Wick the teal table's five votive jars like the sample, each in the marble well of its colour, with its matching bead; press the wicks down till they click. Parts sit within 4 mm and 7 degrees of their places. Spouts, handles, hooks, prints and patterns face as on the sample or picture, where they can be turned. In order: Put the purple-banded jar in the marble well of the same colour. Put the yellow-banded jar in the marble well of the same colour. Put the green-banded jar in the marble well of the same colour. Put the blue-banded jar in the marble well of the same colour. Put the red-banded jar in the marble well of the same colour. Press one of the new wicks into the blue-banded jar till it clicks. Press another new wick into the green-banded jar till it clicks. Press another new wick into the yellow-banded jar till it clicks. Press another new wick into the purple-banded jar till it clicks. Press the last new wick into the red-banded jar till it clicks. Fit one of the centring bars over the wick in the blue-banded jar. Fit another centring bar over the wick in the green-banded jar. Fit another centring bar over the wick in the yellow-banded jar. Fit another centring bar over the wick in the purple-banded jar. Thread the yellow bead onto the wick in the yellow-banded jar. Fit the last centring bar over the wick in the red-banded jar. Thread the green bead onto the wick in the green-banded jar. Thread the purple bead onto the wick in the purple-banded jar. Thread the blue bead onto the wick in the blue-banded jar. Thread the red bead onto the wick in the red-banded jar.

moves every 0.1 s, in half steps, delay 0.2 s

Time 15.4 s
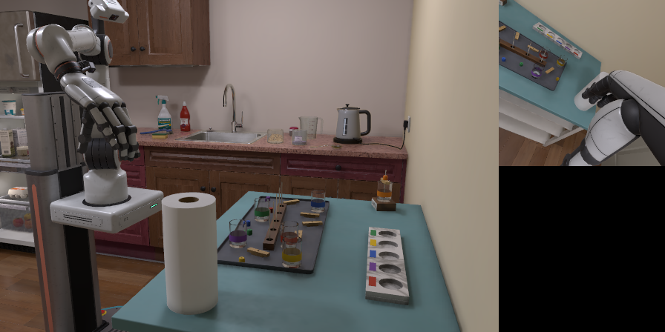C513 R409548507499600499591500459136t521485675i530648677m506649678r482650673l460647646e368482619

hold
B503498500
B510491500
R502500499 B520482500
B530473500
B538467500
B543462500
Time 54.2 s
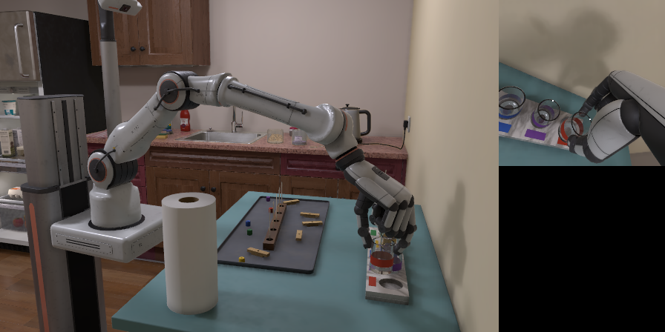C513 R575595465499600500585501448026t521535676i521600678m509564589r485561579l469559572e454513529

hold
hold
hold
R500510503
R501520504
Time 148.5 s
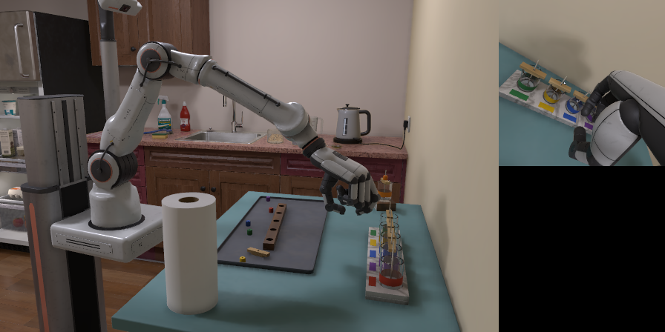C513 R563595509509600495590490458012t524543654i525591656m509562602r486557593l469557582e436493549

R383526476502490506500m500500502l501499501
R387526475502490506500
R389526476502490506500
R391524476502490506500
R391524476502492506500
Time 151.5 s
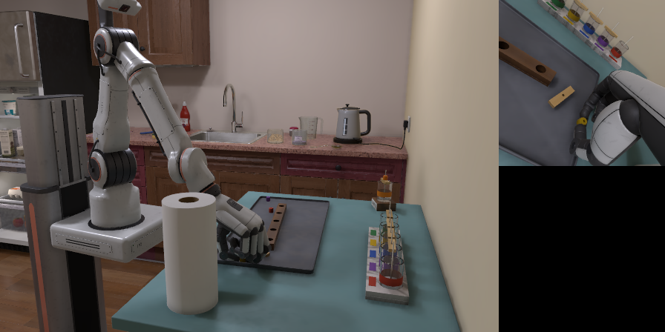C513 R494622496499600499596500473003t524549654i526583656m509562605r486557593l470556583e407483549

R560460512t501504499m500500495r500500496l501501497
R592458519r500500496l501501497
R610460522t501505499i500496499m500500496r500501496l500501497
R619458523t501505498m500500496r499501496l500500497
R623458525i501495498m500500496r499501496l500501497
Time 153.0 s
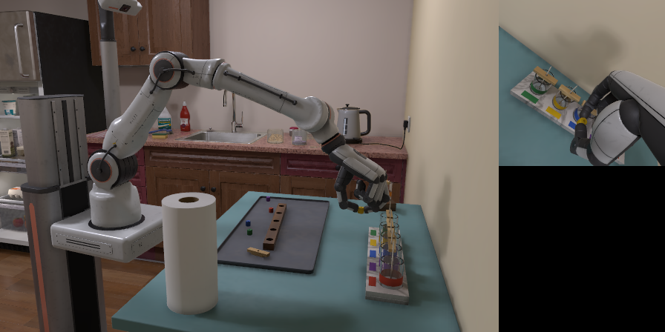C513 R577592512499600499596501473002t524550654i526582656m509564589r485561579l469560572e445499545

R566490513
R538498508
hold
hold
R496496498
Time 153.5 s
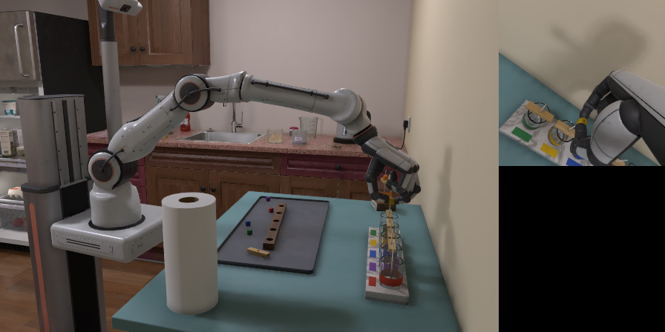C513 R595588516499600499596500473002t524550654i526582656m509564589r485561579l469560572e461514545

hold
R496508498
R496522498
R496528498
R496526498
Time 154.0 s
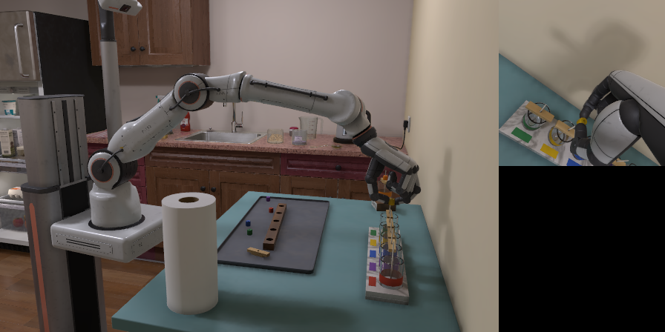C513 R595590516500600499596500473002t524550654i526582656m509564589r485561579l469560572e461514545

R496522498
R497524500
R499528498
R497532500
R497522500t500502499i500497499
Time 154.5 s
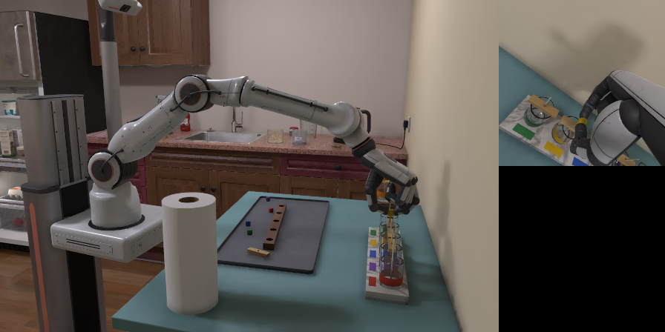C513 R595597516500600499596500473002t524550654i526582656m509564589r485561579l469560572e462515545

Rt500499500i500500501
R499496498i500501500
Rt500499500i500502500
R497496500t500498500i500502499
R497494500t500497500i499503500
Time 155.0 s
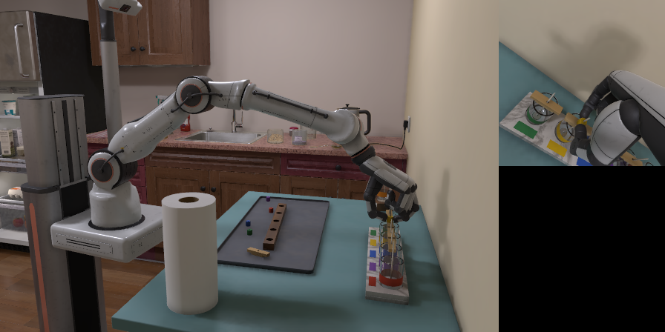C513 R595601516500600499596499473004t524549654i525583657m509564589r485561579l469560572e463516544

R497480500t500495500i499505500m500498507r500499502l500499502
R497460500t500497500m500499508r500497509l501497508
R490440498m500500508r501498506l500498505
R477432498t500501501i500499500m500500508r501496506l501498508
R452444499501498502500t500496500i499504499m500499507r500497505l501499506
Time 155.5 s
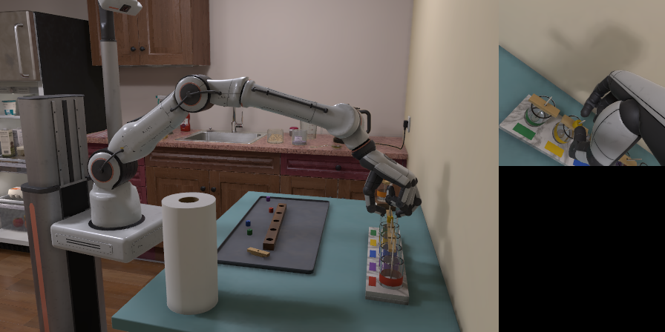C513 R595596516500600499596499473011t524544654i525589657m509563596r485559585l469557577e462515545

R422462497501496502500t500490500i499510499m500499505l501499505
R397486495501494504500t498485506i497514506r500500503
R381500495501494504500t495485515i497516517m500500502r500501502l501500501
R376514495502494506500t498486519i499511519r500501502
R373520495502492506500t502490514i500505511r500501502
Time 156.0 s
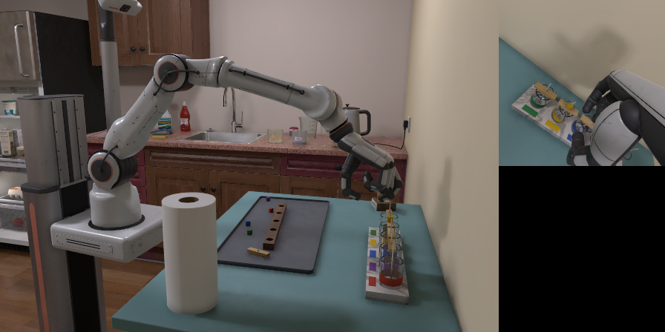C513 R573586515500600499597500477033t522529662i522605666m509562605r486556592l470556584e443497547

R373524495501492507500t501495507i500504505
R373526495501492507500t500498502
R376526495502492509500
R376526495502492509500
R378524495501492507500
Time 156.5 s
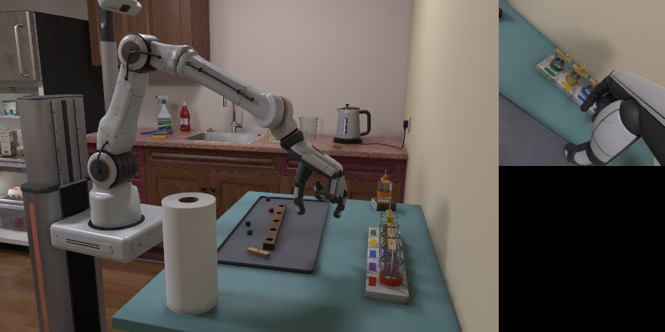C513 R543592514497600499598503483048t521519677i521614678m509562606r486557594l470556584e424488550

R374526496501492507500
R374526496504492507500
R381528495504494507500
R398534497501496507500
R428538498500496506500
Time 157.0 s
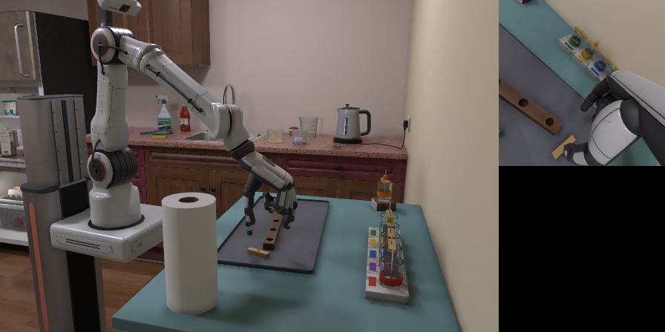C513 R509599513493600500599507489048t522518676i521614678m509562606r486557594l470556584e404482556

R459530498
R483514499
R496502498
hold
hold
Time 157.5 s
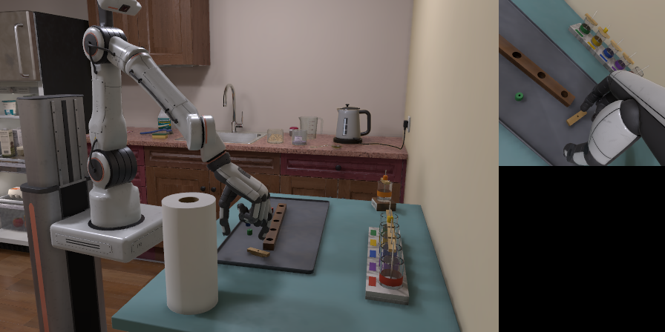C513 R496605512491600499599509491048t521518676i521614678m509562606r486557594l470556584e397482559

R500510503
R501526510
R501536510
R498538504
R495526497
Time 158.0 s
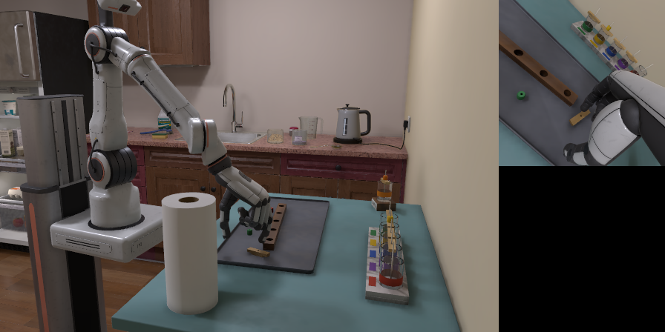C513 R496610514490599499599510491048t522518676i521614678m509562606r486557594l470556584e399482557

R491510489
R490500485
R489500483
R489500483
R486500483
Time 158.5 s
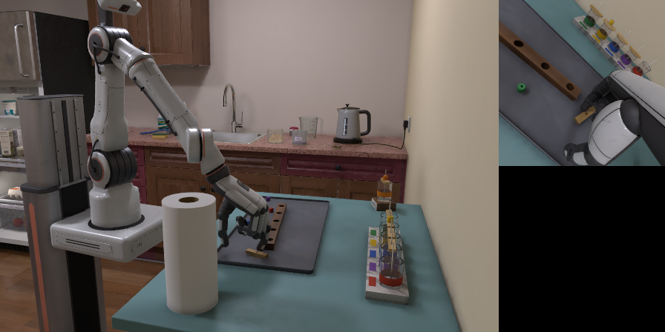C513 R494614511490599499599510491048t522518676i521614678m509562606r486557594l470556584e401482556

R487500485i500500499
R489498483
R493498488
R496500495
hold
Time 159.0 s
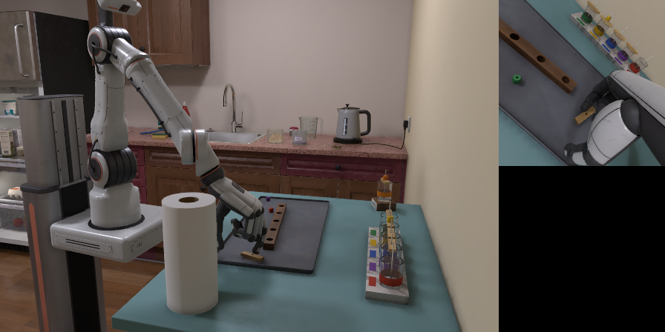C513 R491613507490599499599510491048t521519676i521614677m509562606r486557594l470556584e401482556

Ri500500501
hold
R498494501
R500490503
R501484502502512499500
R502480499500528497500t500501500i500499500
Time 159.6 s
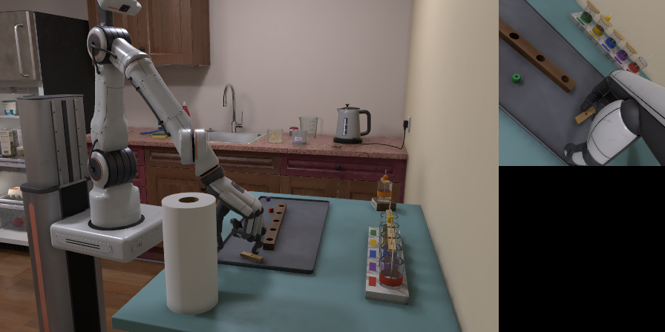C513 R491613507490599499599510491048t521519676i521614678m509562606r486557594l470556584e401482556

R502482499499536496500t500504496i500494491
R500490500499534498500t501509488i502489480
R499496498499528498500t502511479i502489480
R500498497499526498500t500505488i502490489
R502496499499528498500t500502492i501490497
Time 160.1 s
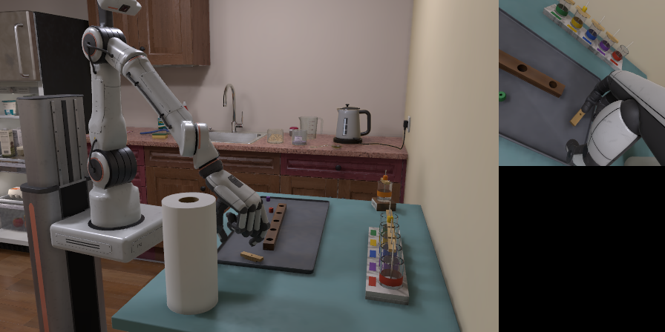C513 R492609507492600502594508466034t522527668i523603663m509562606r486557594l470556584e396482560

R502496499499528498500t501507497i501489500
R502498499497526497500t502511497i501495500
R502500499497524497500t501510498i500496500
R502500499497524500500i500498500
R503498497497526500500t500501500
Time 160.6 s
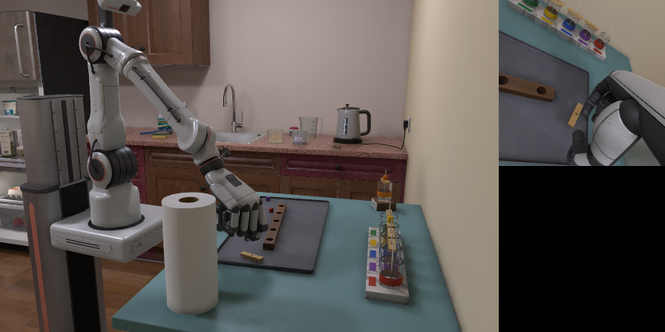C513 R493609507496600503583505444016t524539655i525590657m509562606r486557594l470556584e393482561

R503498497499528498500t500501500
R502500499499532498500t500503500
R500500497496534498500t500501499i500498499
R503500497496534498500t500501500i500499500
R505502496496544498500i500498499
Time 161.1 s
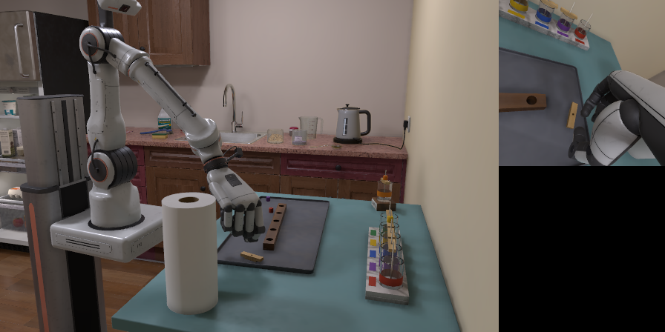C513 R494609507498600503566504425010t524544655i525588657m509562605r486557594l470556584e394482561

R506502498496558498500t501503499i501497498m500500497r500501498l500500498
R507500496493566498500t500502500i500501500m499500500r500501500l500500501
R506502498493566501500i500501501l500500501
R506504498494564502500m500500502r500500501
R506506498496566501500
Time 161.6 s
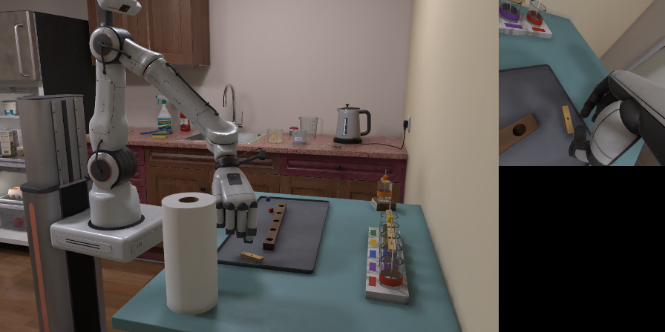C513 R496609506501600499522499402007t525546654i525587656m509562604r486557593l470556584e402482559

R507506499496566501500
R509506498495566504500t500498500i499501500
R507510496495562504500t500493500i499507500
R507516496497556505500t499487501i498512500
R506512498498536504500t495485508i497515508
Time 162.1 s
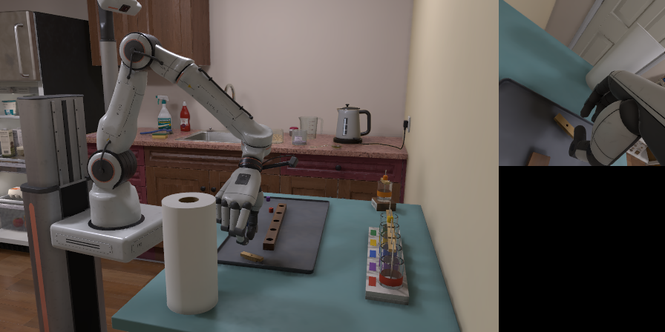C513 R498610504498600493461493408009t524545655i525589657m509562606r486557594l470556585e423486556

R502506499501514502500t495486515i497516517
Rt499488518i499509517
Rt503491513
Rt502495506i500503504
R498498501500500500500t501498502
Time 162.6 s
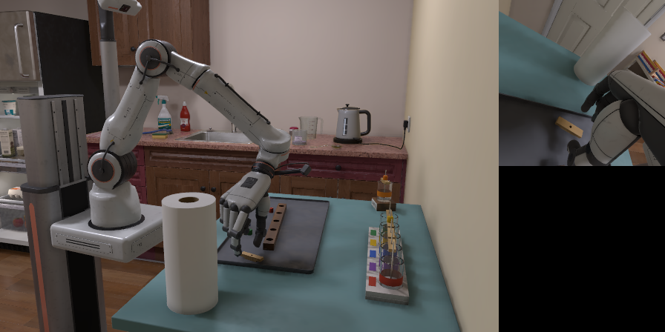C513 R499612504495600493442491419043t521522673i521611675m509562606r486557594l470556585e434491554

Rt502499500i500503501
Rt502499500
Rt499501498i500496494
Rt498507491i501490484
Rt499512482i502488480
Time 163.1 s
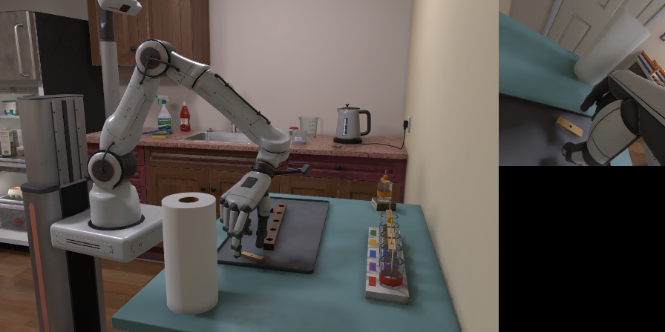C513 R499612504495600493442491419047t524519677i521614678m509562606r486557594l470556585e434491554

Rt500507486i502490487
Rt500502492i502490495
Rt501505494i501491499
Rt502511495
Ri500495500
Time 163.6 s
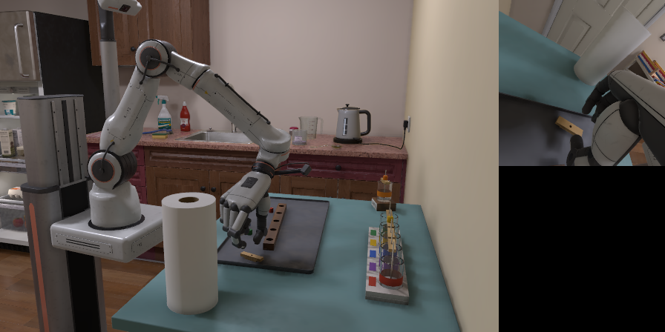C513 R499612504495600493442491419027t523530659i524595657m509562606r486557594l470556585e434491554

Rt501507499
Rt500502500
Rt500501500
Rt500502500
Rt500499500
Rt500502499i500496499m500500498r500500498l500500498
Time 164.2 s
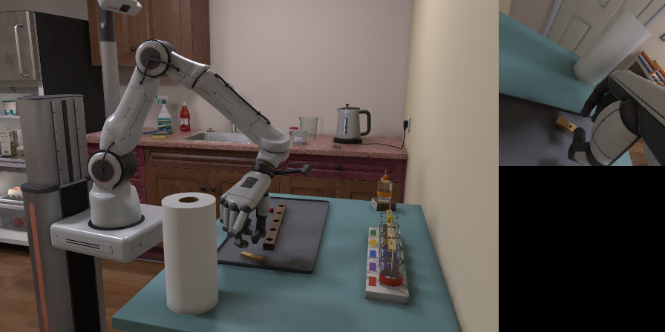C513 R499612504495600493442491419011t524542655i525589657m509562606r486557594l470556585e434491554

R499504498t500503500i500499500m499500500r499500500l501500500
R503518495500502500500t500503499i500498499m499500500r499500500l501500500
R508532494500504500500t500502500i500501500m500500501r500500501
R505536496
R500532500
R497516500
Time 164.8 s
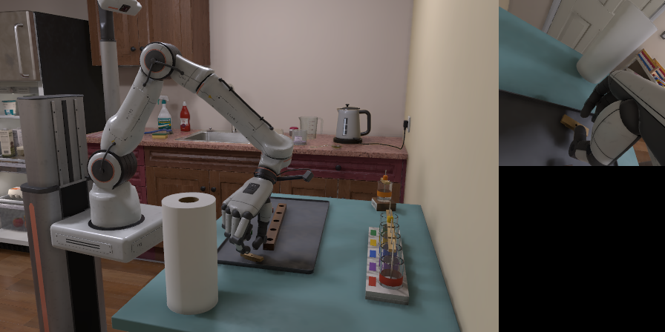C513 R500617503494600493441491420008t524545654i525587656m509562605r486557594l470556584e437493553

Rt500503500i500497500
Rt500504500i500495500
Rt500504500
Rt500503500i501495500
Rt500503500i501495500
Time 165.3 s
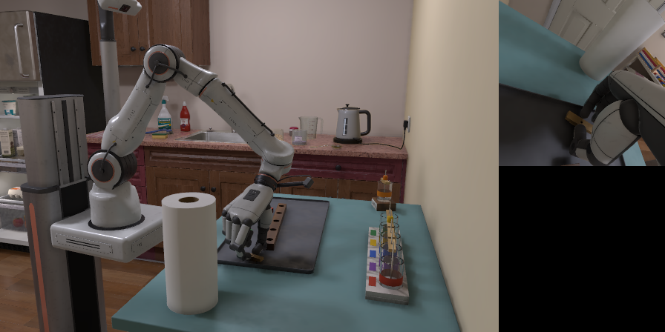C513 R500621503494600493441491420003t524548655i525585657m509562605r486557594l470556584e440495552

Rt500499499i500499499
Rt500501499i500498498m500500498r500500498l500500498
Rt501503498i501497497m500500495r500500496l500500496
R502496499r500500496l501500496
R512480493500492500500t500504499i500497499m500500495r500500496l501501496
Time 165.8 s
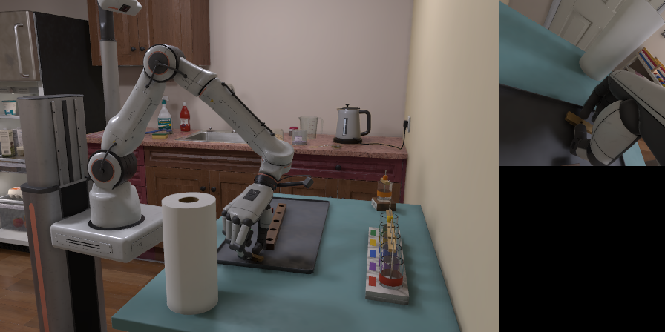C513 R500621503494600493441491420001t524549654i526582656m509562604r486557592l470556583e440495552

R526466484500482500500t500504499m500500496r500500496l501501496
R551456470500466500500m500500496r500501496
R573458460500452500500i501496499m500500496r500501496l500501497
R585458455499444498500m500500496r499501496l500501497
R584460453500440497500t501504498i501495498m500500496r499501496l500501497
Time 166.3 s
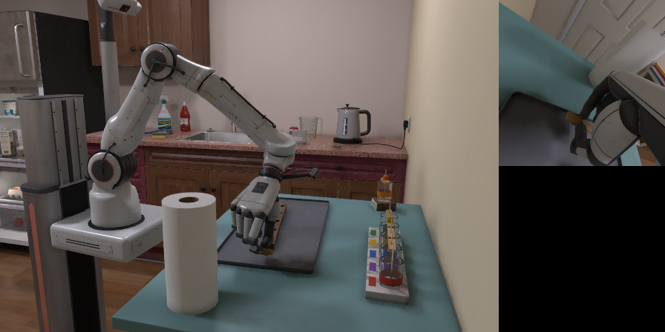C513 R509614499495600492457491410001t524550654i526582656m509562596r486558586l470557577e438494552

R579460457500440497500t501505498m500501496l500501497
R576462457499440496500r500502498l500501498
R576462457499438496500m500502498r500502498
R575464458499438496500
R573464460499440496500
